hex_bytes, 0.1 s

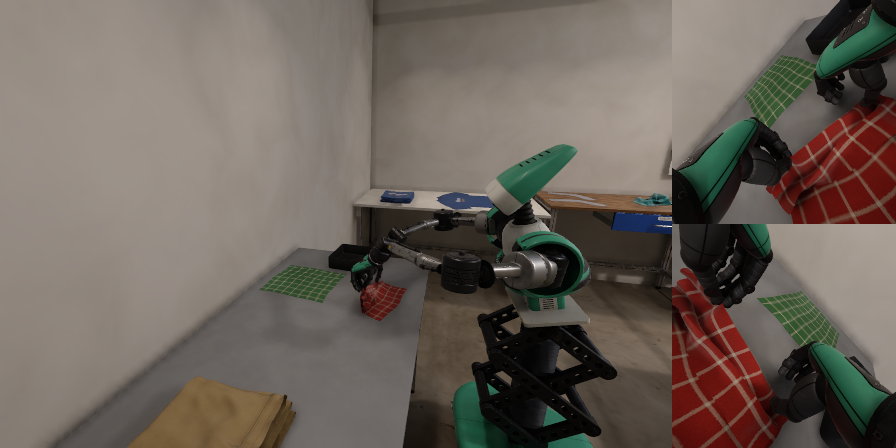R 143 640 1309, -3 100 -1, -100 -3 5, 33, tips 15 23 125, 21 71 125, 4 71 125, -13 72 122, -28 74 109. L 100 603 1163, 1 100 -1, 81 -2 -58, 0, tips 15 -46 122, 19 -57 125, 4 -54 124, -12 -51 122, -27 -52 110. Base. Camera 681, 0 29 96, 100 1 0

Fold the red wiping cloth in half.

8027F6830800800800A6D800800800800800800800800800800800800800800800800800800800800800FFF800800800800800800800800800800800800800800800800800800
